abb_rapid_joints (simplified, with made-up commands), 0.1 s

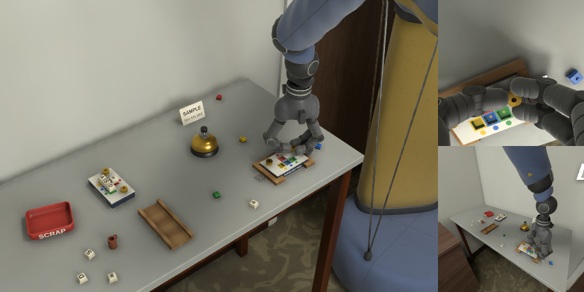R joints 104 25 136 137 40 -25 29, 251 -546 23, -1 0 -100, -10 99 0, 2, tips 0 -14 158, 15 8 159, -15 12 160. Torso joints 785. Camera 1293 -825 919, -77 7 -64, 9 100 0
MoveAbsJ [104.0,25.5,136.5,137.0,40.2,-24.6,28.8], v10, fine, tool0;
g_MoveTo 1.9;
Set_thumb [0.0,-14.1,157.8];
Set_index [15.2,8.5,159.3];
Set_middle [-15.2,12.2,160.3];
Set_torso [785.4];

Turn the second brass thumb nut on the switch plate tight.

MoveAbsJ [104.9,26.7,136.8,137.1,39.4,-24.8,51.9], v50, fine, tool0;
g_MoveTo 0.0;
Set_thumb [0.0,-10.6,155.9];
Set_index [15.2,6.2,157.4];
Set_middle [-15.2,6.7,157.6];
